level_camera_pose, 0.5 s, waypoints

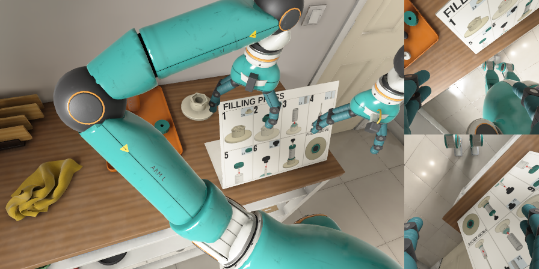R 403 474 366, 0 100 0, -91 0 42, 126, tips 0 -75 146, 12 74 147, -12 74 147. L 127 409 368, 0 100 0, 93 0 -36, 110, tips 0 64 146, 12 -63 147, -12 -63 147. Base. Camera 772, 7 80 59, 100 -9 0
R601619342500600500409500542126t500500500i500500500m500500500 L532602342500600500593500464110t500500500i500500500m500500500 B500500500

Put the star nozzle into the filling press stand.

R601618342 L518613350500600500598500482083t500488500i500513500m500513500
